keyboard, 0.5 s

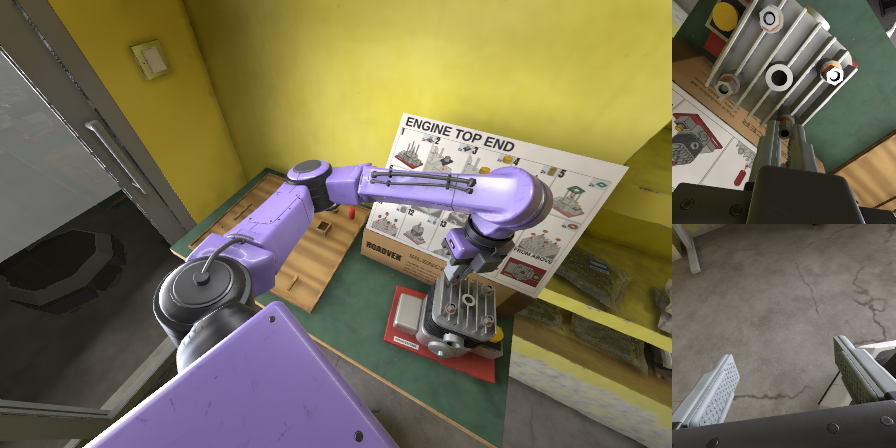R 83 1002 -391, -61 57 -55, -68 0 74, 94. L 246 454 252, 0 100 0, -99 0 -11, 12. Base. Head 48 50. Camera 1489, 0 77 64, 100 0 0

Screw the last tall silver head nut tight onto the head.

L> d4 s4 e63 x12
